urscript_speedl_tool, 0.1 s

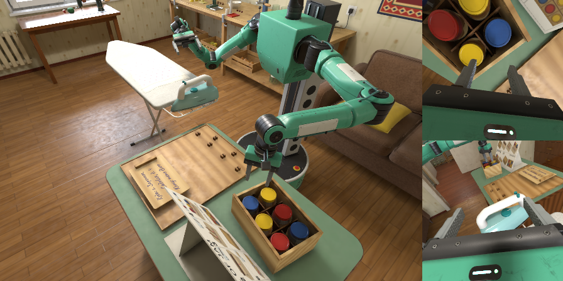R -119 478 1247, 32 28 -91, -95 10 -31, 110. L 156 648 518, -6 99 -10, -94 -2 35, 58. Base. Camera 803, 0 67 74, 100 1 0

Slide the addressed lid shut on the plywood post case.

speedl(in_tool([0.000, 0.000, 0.000, 0.00, 0.00, 0.00]), a=5) # right
rq_move(0) # right
speedl(in_tool([-0.007, 0.234, -0.013, -0.11, 0.51, 0.27]), a=5) # left
rq_move(121) # left
set_base([0.000, 0.000, 0.00])
